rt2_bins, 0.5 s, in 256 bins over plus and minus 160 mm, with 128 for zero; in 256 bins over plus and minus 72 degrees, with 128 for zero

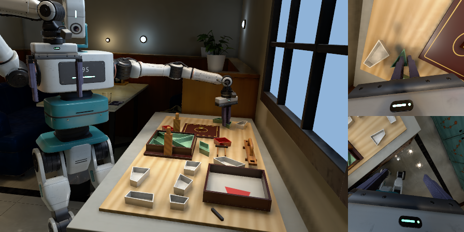R 401 -183 323, 0 0 -100, 0 -100 0, 128. L 309 787 35, 2 8 -100, -24 -97 -8, 15. Base. Camera 1326 -443 519, -75 61 -27, 62 78 4

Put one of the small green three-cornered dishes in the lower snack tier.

0 128 128 128 128 128 128 0 128 128 126 128 128 128 254 128 128 128
